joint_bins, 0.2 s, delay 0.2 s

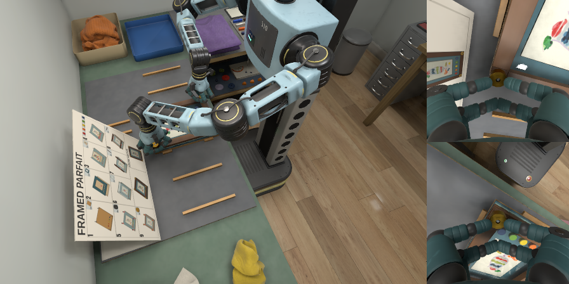R joints 61 40 -92 127 -124 84 146, 326 -79 833, 8 5 -100, -53 85 0, 15, tips 19 -15 107, 19 16 107, -19 5 107, -19 -5 107. L joints 75 16 -92 59 -101 82 -119, 558 112 833, -3 8 -100, -96 -28 1, 15, tips 19 15 107, 19 -15 107, -19 -4 108, -19 5 107. Torso joints 705. Base. Camera 510 643 1636, -18 -51 -84, -94 34 -1

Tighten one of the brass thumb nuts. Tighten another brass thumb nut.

128 128 128 128 128 128 128 37 128 122 130 128 136 132 128 136 133 128 120 133 128 128 128 128 128 128 128 37 128 134 130 128 119 133 128 120 133 128 136 133 128 128 128 128
